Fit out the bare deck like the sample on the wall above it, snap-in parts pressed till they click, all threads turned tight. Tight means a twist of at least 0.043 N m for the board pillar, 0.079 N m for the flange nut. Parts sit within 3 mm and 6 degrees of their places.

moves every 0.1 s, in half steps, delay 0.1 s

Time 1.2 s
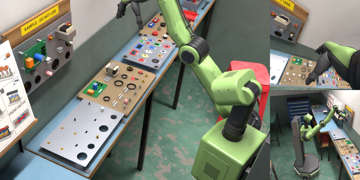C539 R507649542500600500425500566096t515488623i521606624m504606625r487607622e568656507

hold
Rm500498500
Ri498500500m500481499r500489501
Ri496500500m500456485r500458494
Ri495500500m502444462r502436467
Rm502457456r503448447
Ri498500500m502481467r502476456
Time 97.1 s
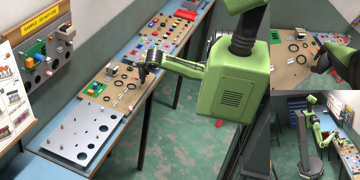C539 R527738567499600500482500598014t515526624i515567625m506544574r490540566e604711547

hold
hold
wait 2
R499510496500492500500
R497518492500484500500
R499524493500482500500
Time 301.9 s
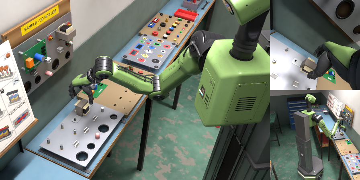C539 R463726511505600505411502545072t515503625i524590626m506590626r490540566e542714521

R500500500i499501500m500499499
Rt500497500i498505500m499487497
Rt500491500i495510500m499465481
Rt500487499i493513498m500458462
Rt500488498i493510498m501468458
R500500500m501487471
hold
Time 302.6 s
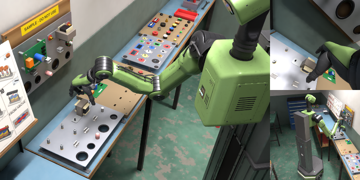C539 R463726511505600505411502545069t515491624i517603625m505547591r490540566e542714521

Rm500499494
Rm500500495
hold
hold
hold
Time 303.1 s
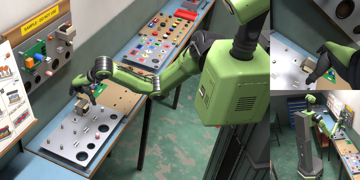C539 R463726511505600505411502545071t515488623i515605624m506544574r490540566e542714521

hold
R506500514506498500500t500504501i500495501
R511498528511494500500t500515502i500485502
R514502537516492499500t500516499i500484498
R516506541516492499500t500514496i500487494
R516506538517490497500t500510490i500488484
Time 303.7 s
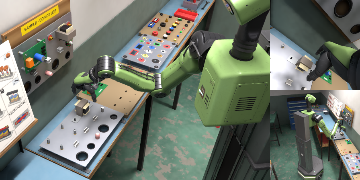C539 R465726516505599513409499542053t515500624i515592625m506544574r490540566e545713526

R516506538517490497500t501511484i501489485
R514508540517492497500t501510486i501490489
R514508540517490497500t501512491i502490496
R514508540518490496500t500504499i500499499
R514508540517492494500t501508498i501494498m500500498r500500499
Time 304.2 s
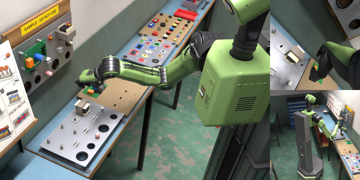C539 R469728528506596529406495533027t516517607i516574608m506544574r490540566e552710536

R514508537517492494500t500502499i500497500m501500500r500500501
R513506532514492494500t500502499m500500501
R507502518508496497500t500501500i500499501m500500501r500500501
R501500507t500501500i500498500
Rt501507498i501493497m500500498r500500498
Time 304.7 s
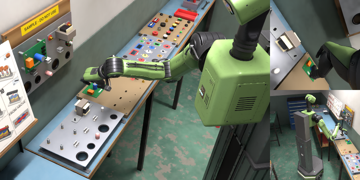C539 R473730537507591541404496526019t516523606i517569607m506544574r490540566e556707543

Rt500501500i500498500m500500499r500500499
Ri500502501m500500501r500499500
Rt500498501r500500501 B500500492
Rm500500501 B500500477
R501500501 B500500460
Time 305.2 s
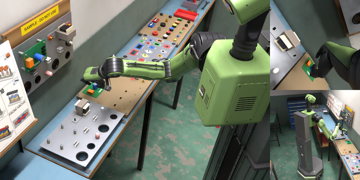C539 R473730538508591541404496527016t516525606i517568608m506543574r490540566e557707544

B500500446
R504500501 B500500437
R503500500 B500500433
B500500432
R500500500 B500500436
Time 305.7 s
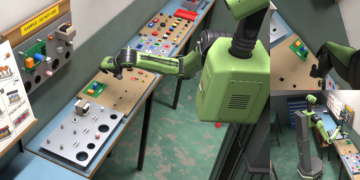C539 R493730562516591539411496546016t517525606i517569608m506544574r490540566e576706551

B500500443
B500500454
B500500469
R499498499 B500500485
R496498499
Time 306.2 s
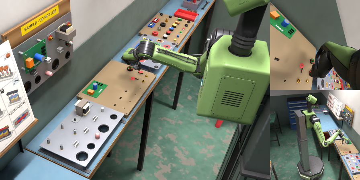C539 R517730581523591535422496562016t517525606i517569608m506544574r490540566e596706554

hold
hold
hold
R500532500500490500500
R500562500501478499500
